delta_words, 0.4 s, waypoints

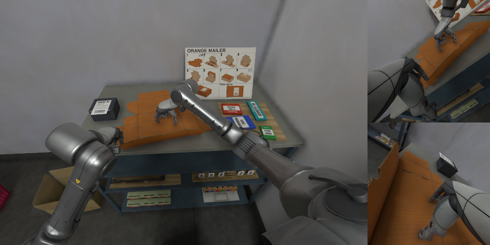R -92 551 583, 0 100 2, -98 -1 20, 53, tips 11 3 134, 14 96 135, 7 47 79, -11 44 70. L -243 474 345, 0 100 6, 3 6 -100, 40, tips 13 -12 129, 16 -90 131, 6 -47 80, -11 -43 72. Base. Head -19 44. Camera 1409, 0 69 73, 100 0 0

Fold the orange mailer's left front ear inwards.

R right 1 down 20 near 2 tipnear 1 open 3t500499500i502504500m500500499r500500500 L left 1 down 10 away 4 cw 1t500500500i500500501m500500500r500500500 B500500500 E501500
